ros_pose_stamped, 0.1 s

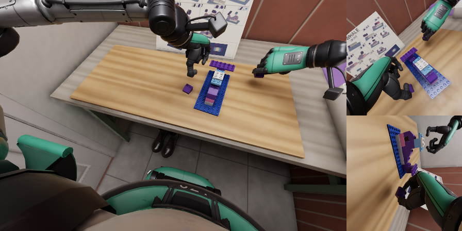R 586 -200 78, 59 9 -80, -15 99 0, 14, tips 15 27 124, 15 67 125, 7 43 64, -10 41 57, -21 40 52. L 483 32 133, -6 -15 -99, -93 36 0, 25, tips 17 -19 106, 17 -75 108, 6 -43 74, -10 -40 66, -21 -39 59. Base. Camera 141 19 421, 46 16 -87, 25 -97 -4
right_pose: {position: {x: 0.5859, y: -0.1996, z: 0.0777}, orientation: {x: -0.074, y: 0.946, z: 0.024, w: 0.315}}
right_gripper: {position: 0.0137}
right_thumb: {thumb_x: 0.0153, thumb_y: 0.0268, thumb_z: 0.1242}
right_index: {index_x: 0.0147, index_y: 0.0674, index_z: 0.1251}
right_middle: {middle_x: 0.0066, middle_y: 0.0435, middle_z: 0.0638}
right_ring: {ring_x: -0.0095, ring_y: 0.0412, ring_z: 0.0569}
right_little: {little_x: -0.0214, little_y: 0.0404, little_z: 0.0518}
left_pose: {position: {x: 0.4835, y: 0.0320, z: 0.1327}, orientation: {x: 0.561, y: -0.823, z: 0.048, w: 0.067}}
left_gripper: {position: 0.0250}
left_thumb: {thumb_x: 0.0166, thumb_y: -0.0189, thumb_z: 0.1064}
left_index: {index_x: 0.0165, index_y: -0.0748, index_z: 0.1078}
left_middle: {middle_x: 0.0057, middle_y: -0.0431, middle_z: 0.0742}
left_ring: {ring_x: -0.0096, ring_y: -0.0403, ring_z: 0.0662}
left_little: {little_x: -0.0212, little_y: -0.0391, little_z: 0.0595}
base: {forward: 0.0000, left: 0.0000, turn_left: 0.000}

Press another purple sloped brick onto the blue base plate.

right_pose: {position: {x: 0.5721, y: -0.1839, z: 0.0787}, orientation: {x: -0.154, y: 0.936, z: 0.050, w: 0.312}}
right_gripper: {position: 0.0002}
right_thumb: {thumb_x: 0.0171, thumb_y: 0.0481, thumb_z: 0.1179}
right_index: {index_x: 0.0182, index_y: 0.0462, index_z: 0.1186}
right_middle: {middle_x: 0.0066, middle_y: 0.0444, middle_z: 0.0632}
right_ring: {ring_x: -0.0105, ring_y: 0.0422, ring_z: 0.0561}
right_little: {little_x: -0.0212, little_y: 0.0408, little_z: 0.0514}
left_pose: {position: {x: 0.4844, y: 0.0386, z: 0.1280}, orientation: {x: 0.628, y: -0.773, z: 0.058, w: 0.069}}
left_gripper: {position: 0.0251}
left_thumb: {thumb_x: 0.0166, thumb_y: -0.0196, thumb_z: 0.1069}
left_index: {index_x: 0.0163, index_y: -0.0754, index_z: 0.1075}
left_middle: {middle_x: 0.0057, middle_y: -0.0431, middle_z: 0.0743}
left_little: {little_x: -0.0210, little_y: -0.0391, little_z: 0.0599}
